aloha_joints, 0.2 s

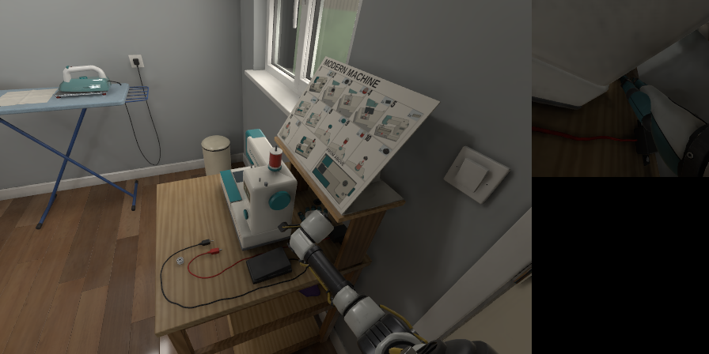R joints 10 29 81 -7 -59 40, 474 -528 723, -3 -23 -97, 80 -60 11, 30, tips 56 104 74, 27 143 97, 4 154 102, -18 145 97, -40 123 85. Torso joints 302. Base. Head -33 34. Camera 100 -52 1415, 66 -45 -61, -54 -84 4
[0.180, 0.508, 1.407, -0.125, -1.028, 0.695, 0.31, 0.056, 0.104, 0.074, 0.027, 0.143, 0.097, 0.004, 0.154, 0.102, -0.018, 0.145, 0.097, -0.040, 0.123, 0.085, 0.302, 0.000, 0.000, 0.000, -0.574, 0.593]

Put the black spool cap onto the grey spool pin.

[0.229, 0.562, 1.302, -0.023, -0.917, 0.591, 0.31, 0.056, 0.104, 0.074, 0.027, 0.143, 0.097, 0.004, 0.153, 0.102, -0.018, 0.144, 0.098, -0.039, 0.122, 0.086, 0.302, 0.000, 0.000, 0.000, -0.572, 0.593]
